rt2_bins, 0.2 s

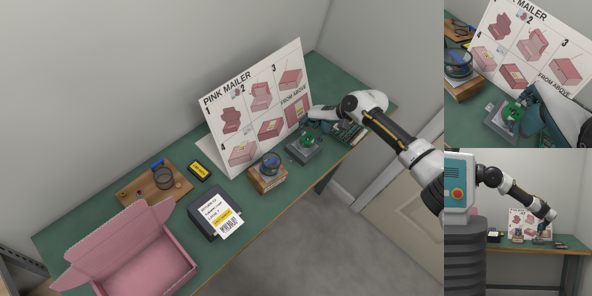R 408 -614 913, 0 19 -98, 100 -3 -1, 26, tips 15 19 124, 15 75 125, 7 45 63, -10 42 56, -22 42 51. Base. Camera 265 23 1738, 34 -42 -84, -77 -64 1

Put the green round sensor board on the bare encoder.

0 128 128 124 129 129 128 227 127 128 128 128 128 128 128 128 128 128 129 127 128 128 128 128 128 128
